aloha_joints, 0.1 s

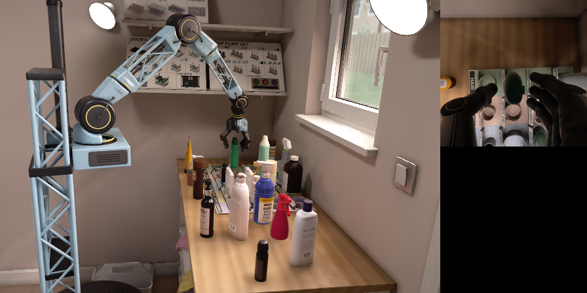R joints -7 42 8 96 22 32 13, 786 249 161, 13 33 -94, 95 -32 2, 64, tips 0 -45 176, 30 40 178, 0 43 178, -30 40 178. Torso joints 571. Camera -28 -1454 644, 38 89 -25, 92 -38 4
[-0.119, 0.737, 0.148, 1.675, 0.380, 0.558, 0.232, 0.42, 0.000, -0.045, 0.176, 0.030, 0.040, 0.178, 0.000, 0.043, 0.178, -0.030, 0.040, 0.178, 0.571]

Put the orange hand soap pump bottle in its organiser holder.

[-0.109, 0.680, 0.141, 1.692, 0.371, 0.606, 0.237, 0.57, 0.000, -0.058, 0.176, 0.030, 0.052, 0.178, 0.000, 0.055, 0.178, -0.030, 0.052, 0.178, 0.571]
